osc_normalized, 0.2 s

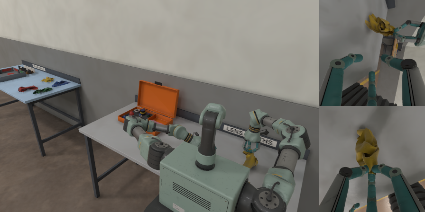R 612 -30 174, 7 2 -100, -93 -35 -7, 2, tips 0 -11 144, 8 3 143, -7 3 143. L 471 148 159, 35 -79 -50, 61 -21 77, 50, tips 0 33 146, 29 -16 147, -29 -16 147. Base. Camera -548 -226 966, 72 54 -43, 60 -80 1

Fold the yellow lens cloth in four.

[-0.054, 0.020, 0.143, -0.001, -0.004, 0.014, 0.99, 0.000, 0.000, 0.000, 0.000, 0.000, 0.000, 0.000, 0.000, 0.000, 0.000, 0.000, 0.000, 0.000, 0.000, 0.000, 0.29, 0.000, 0.000, 0.000, 0.000, 0.000, 0.000, 0.000, 0.000, 0.000, 0.000, 0.000, 0.000]
